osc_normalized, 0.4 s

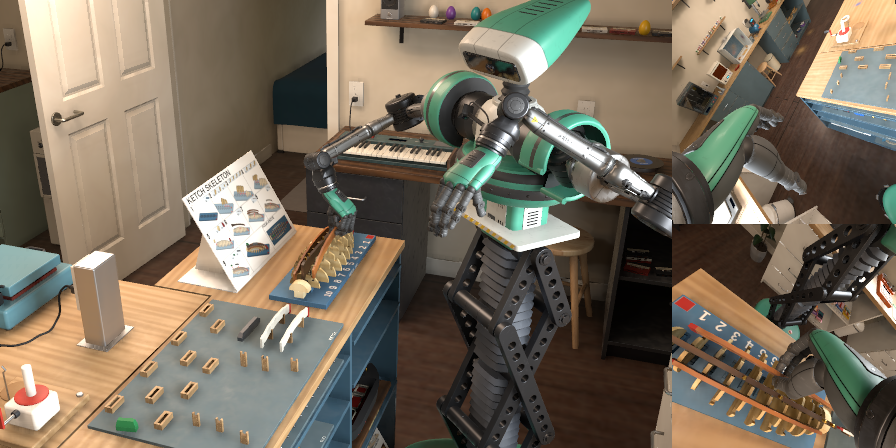R 268 -406 125, 18 -16 -97, -69 68 -24, 2, tips 16 30 125, 20 46 120, 4 47 118, -10 40 66, -22 39 59. L 370 335 486, -1 0 -100, -99 -16 1, 96, tips 15 12 123, 21 -106 124, 4 -106 125, -12 -107 122, -28 -104 102. Base. Camera 1125 1424 1074, -38 -82 -42, -91 42 -1

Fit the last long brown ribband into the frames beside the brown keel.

[-0.003, -0.020, -0.056, 0.020, -0.062, -0.021, 1.00, 0.000, 0.000, 0.000, 0.000, 0.000, 0.000, 0.000, 0.000, 0.000, 0.000, 0.000, 0.000, 0.000, 0.000, 0.000, 0.000, 0.000, 0.000, 0.000, 0.000, 0.000, -1.00, 0.000, 0.000, 0.000, 0.000, 0.000, 0.000, 0.000, 0.000, 0.000, 0.000, 0.000, 0.000, 0.000, 0.000, 0.000, 0.000, 0.000, 0.000]
